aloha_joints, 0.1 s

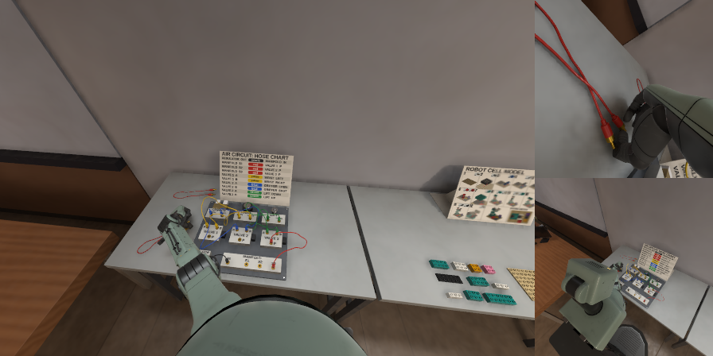R joints -45 39 37 -34 -40 15, 658 467 1, 31 -27 -91, 74 67 5, 10, tips 22 35 129, 24 77 131, 8 52 89, -13 48 80. Torso joints 755. Base. Head 3 44. Camera 112 4 889, 72 4 -70, 5 -100 0
[-0.790, 0.684, 0.651, -0.590, -0.696, 0.254, 0.09, 0.022, 0.035, 0.129, 0.024, 0.077, 0.131, 0.008, 0.052, 0.089, -0.013, 0.048, 0.080, 0.755, 0.000, 0.000, 0.000, 0.053, 0.769]

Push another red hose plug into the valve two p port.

[-0.808, 0.675, 0.662, -0.600, -0.709, 0.271, 0.10, 0.023, 0.035, 0.129, 0.023, 0.078, 0.131, 0.008, 0.052, 0.090, -0.013, 0.048, 0.080, 0.755, 0.000, 0.000, 0.000, 0.053, 0.770]
